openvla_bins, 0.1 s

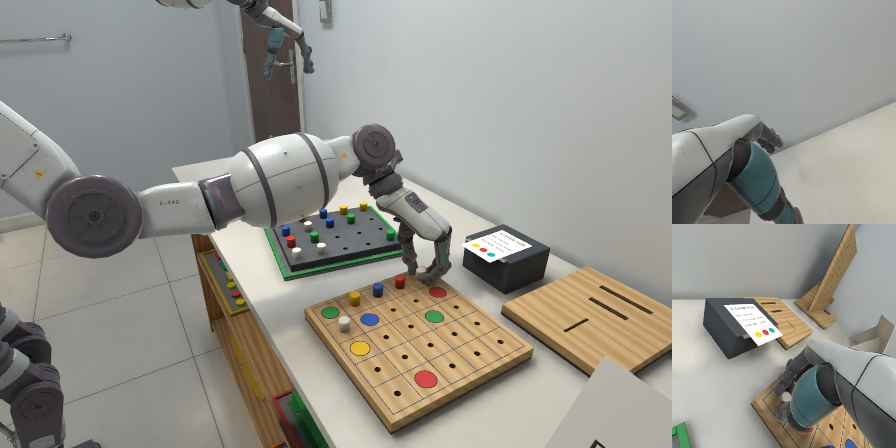R 165 88 822, 2 88 48, 77 29 -57, 9, tips 21 43 153, 34 71 154, 9 75 154. L -135 -441 1212, 3 88 47, -77 32 -55, 119, tips 22 14 152, 30 -130 154, 6 -130 154. Camera 512, -3 -88 -47

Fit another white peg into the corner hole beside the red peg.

128 128 128 128 128 128 24 128 127 128 128 129 128 128 129 128 128 128 128 128 128 128 255 128 128 128 128 128 128 128 128 128
